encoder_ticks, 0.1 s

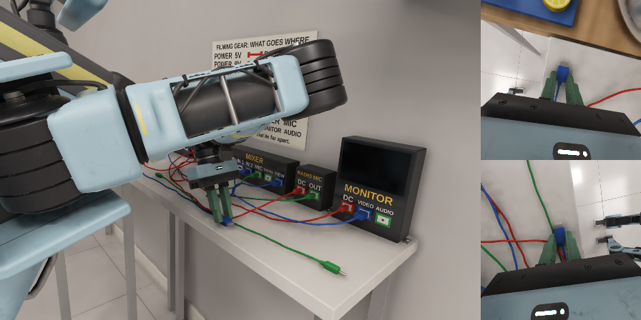R joints 136 20 -111 115 -83 91 0, 413 -127 18, 2 -37 -93, -100 -1 -2, 19. L joints 141 79 -118 119 -107 96 -51, 414 481 15, 1 37 -93, 100 -1 0, 19. Torso joints 379. Base. Camera 20 -603 309, 65 71 -25, 75 -66 5
3595,2275,780,3355,1109,3088,2049,19,3651,2944,701,3403,833,3137,1471,19,379,0,0,2048

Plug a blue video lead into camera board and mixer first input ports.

3602,2280,789,3350,1127,3098,2034,0,3661,2943,715,3400,843,3153,1464,0,379,0,0,2048
